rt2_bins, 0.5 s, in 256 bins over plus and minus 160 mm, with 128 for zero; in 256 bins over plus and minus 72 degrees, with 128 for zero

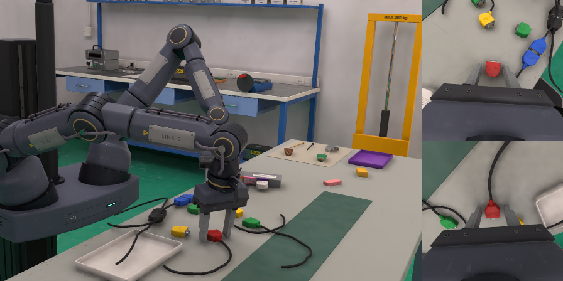R 640 -63 16, -16 8 -98, -43 -90 0, 50. L 485 178 18, 42 -49 -76, -76 -65 0, 50. Camera 1237 -935 480, -56 79 -23, 81 59 4

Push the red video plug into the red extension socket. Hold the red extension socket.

0 128 128 128 128 128 128 255 128 128 127 128 128 128 232
